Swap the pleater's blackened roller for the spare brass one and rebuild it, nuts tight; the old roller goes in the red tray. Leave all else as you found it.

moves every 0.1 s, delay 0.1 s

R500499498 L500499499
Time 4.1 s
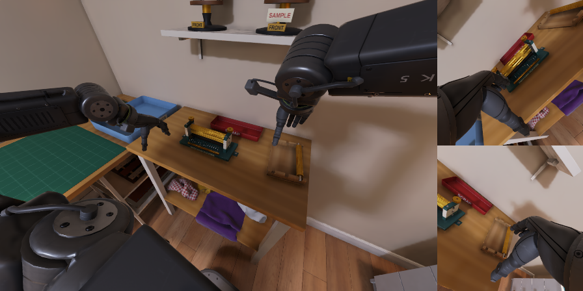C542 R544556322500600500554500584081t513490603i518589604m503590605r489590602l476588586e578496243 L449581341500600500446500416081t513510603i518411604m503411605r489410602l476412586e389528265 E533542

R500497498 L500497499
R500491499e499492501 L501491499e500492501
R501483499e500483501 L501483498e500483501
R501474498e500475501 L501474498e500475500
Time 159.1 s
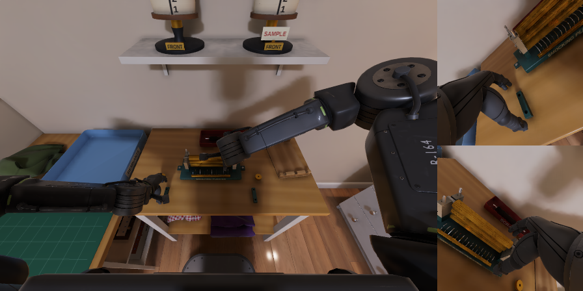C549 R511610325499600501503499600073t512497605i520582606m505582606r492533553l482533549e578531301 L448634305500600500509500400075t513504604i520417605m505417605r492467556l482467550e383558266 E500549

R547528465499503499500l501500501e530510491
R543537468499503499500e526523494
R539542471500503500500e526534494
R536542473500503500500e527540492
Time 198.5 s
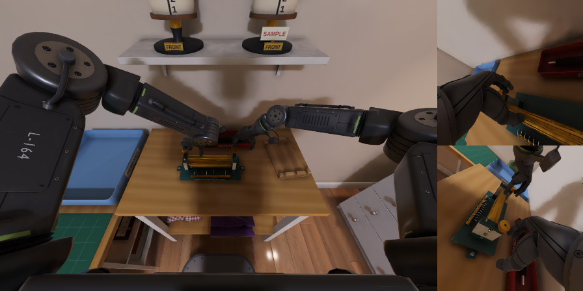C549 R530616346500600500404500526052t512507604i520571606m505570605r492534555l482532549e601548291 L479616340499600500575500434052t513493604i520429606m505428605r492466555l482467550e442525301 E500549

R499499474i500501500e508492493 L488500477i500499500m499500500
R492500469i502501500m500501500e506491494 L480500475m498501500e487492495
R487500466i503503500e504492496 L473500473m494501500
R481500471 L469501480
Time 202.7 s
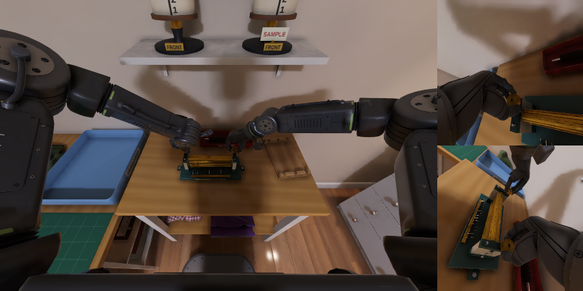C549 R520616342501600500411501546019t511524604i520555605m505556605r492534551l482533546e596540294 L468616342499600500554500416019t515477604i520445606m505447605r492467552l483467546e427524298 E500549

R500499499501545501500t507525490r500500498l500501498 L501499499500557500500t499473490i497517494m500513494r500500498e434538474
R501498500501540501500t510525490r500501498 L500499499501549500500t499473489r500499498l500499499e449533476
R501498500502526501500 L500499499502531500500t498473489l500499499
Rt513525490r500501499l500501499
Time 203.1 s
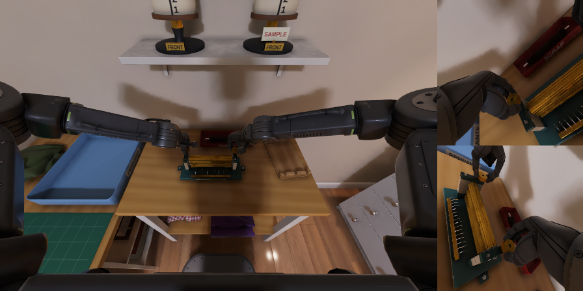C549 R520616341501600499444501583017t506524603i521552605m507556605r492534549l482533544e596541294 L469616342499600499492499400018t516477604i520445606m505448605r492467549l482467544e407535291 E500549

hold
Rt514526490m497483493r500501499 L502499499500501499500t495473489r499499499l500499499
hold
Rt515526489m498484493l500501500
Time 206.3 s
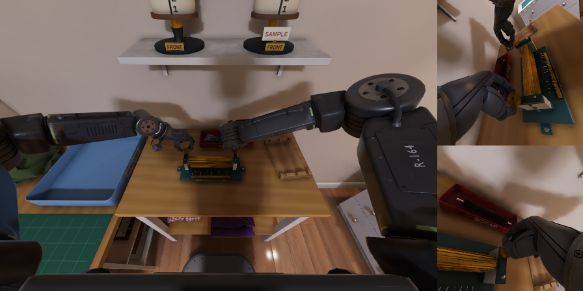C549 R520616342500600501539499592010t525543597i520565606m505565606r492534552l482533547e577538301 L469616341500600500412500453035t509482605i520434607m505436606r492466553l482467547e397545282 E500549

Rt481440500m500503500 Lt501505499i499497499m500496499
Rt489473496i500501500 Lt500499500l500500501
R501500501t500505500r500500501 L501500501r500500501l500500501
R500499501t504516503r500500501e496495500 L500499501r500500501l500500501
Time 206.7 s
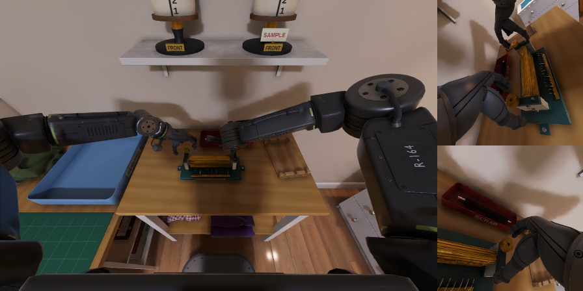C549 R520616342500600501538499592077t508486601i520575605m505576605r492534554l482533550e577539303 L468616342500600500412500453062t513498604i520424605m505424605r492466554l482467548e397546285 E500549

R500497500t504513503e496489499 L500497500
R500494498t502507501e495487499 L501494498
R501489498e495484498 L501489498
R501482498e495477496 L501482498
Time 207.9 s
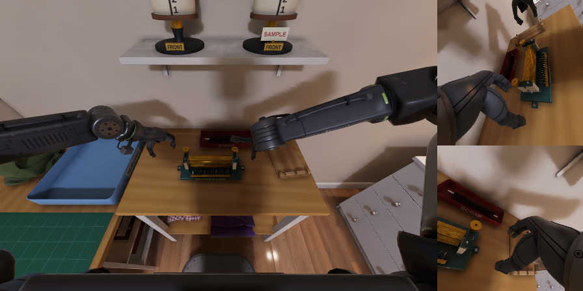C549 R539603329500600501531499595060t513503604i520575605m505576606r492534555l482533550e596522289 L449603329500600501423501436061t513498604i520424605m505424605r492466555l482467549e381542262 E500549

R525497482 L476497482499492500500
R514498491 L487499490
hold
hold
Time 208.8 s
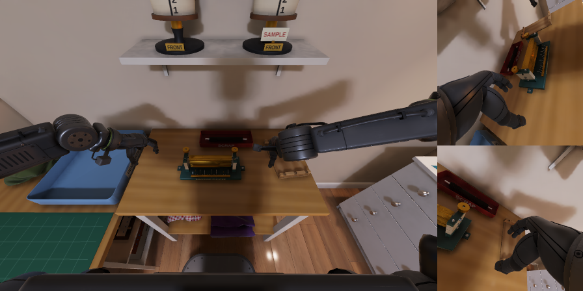C549 R549601322500600500528500596060t513503604i520575605m505576606r492534555l482533550e608524279 L439601322500600500431500427061t513498604i520424605m505424605r492466555l482467549e376546249 E500549

R502500499 L501499499
hold
hold
hold
hold
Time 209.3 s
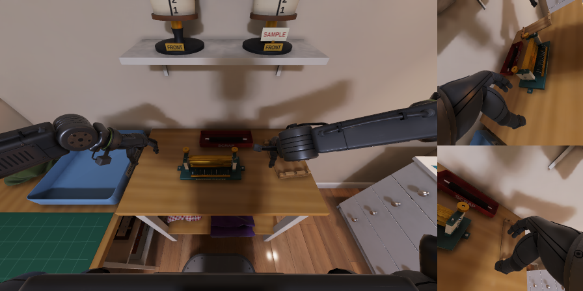C549 R549601322500600500527500596060t513503604i520575605m505576606r492534555l482533550e609524279 L439601322500600500431500427061t513498604i520424605m505424605r492466555l482467549e376546249 E500549

hold
hold
hold
hold
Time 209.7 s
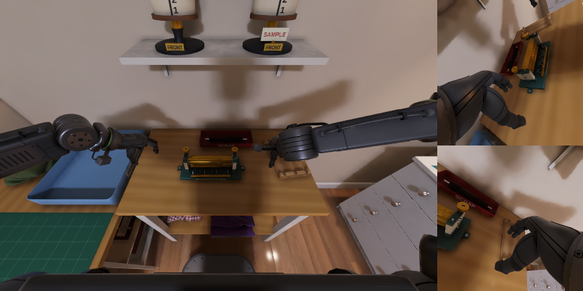C549 R549601322500600500528500596060t513503604i520575605m505576606r492534555l482533550e609524279 L439601322500600500431500427061t513498604i520424605m505424605r492466555l482467549e376546249 E500549

hold
hold
hold
hold
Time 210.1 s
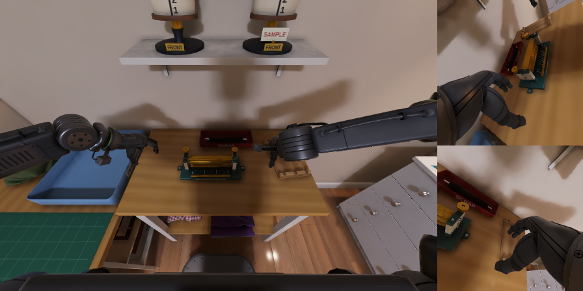C549 R549601322500600500528500596060t513503604i520575605m505576606r492534555l482533550e609524279 L439601322500600500431500427061t513498604i520424605m505424605r492466555l482467549e376546249 E500549

done
